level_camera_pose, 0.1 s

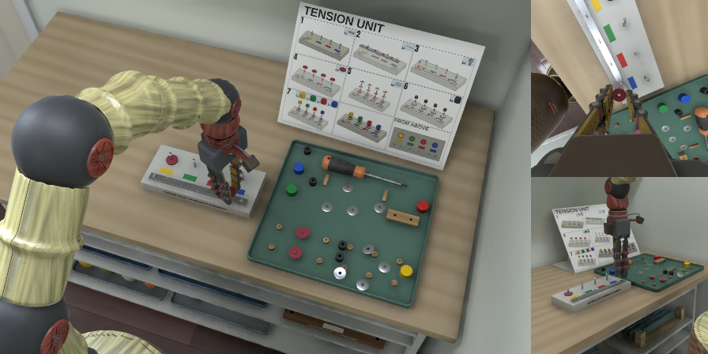R -106 1063 699, 0 100 -1, 68 1 73, 26. Camera 1153, -2 83 56, 100 3 0
R473766425500600499568501573026

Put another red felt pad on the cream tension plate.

R465766434499600500576501565022
